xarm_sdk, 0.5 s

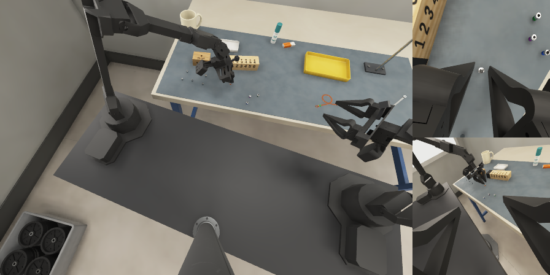R 219 -220 217, 41 83 -38, 88 -46 -6, 66. L 393 113 31, 17 -38 -91, -91 -41 0, 22. Camera -152 21 630, 37 14 -92, 36 -93 0
right.set_servo_cartesian([218.6, -219.9, 217.4, -171.3, -67.5, 54.3])
right.set_gripper_position(850)
left.set_servo_cartesian([393.0, 112.6, 30.6, 180.0, -24.5, -65.9])
left.set_gripper_position(280)

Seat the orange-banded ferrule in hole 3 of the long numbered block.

right.set_servo_cartesian([218.7, -219.8, 217.5, -171.5, -67.6, 54.5])
left.set_servo_cartesian([391.2, 112.6, 22.0, 180.0, -24.5, -65.9])
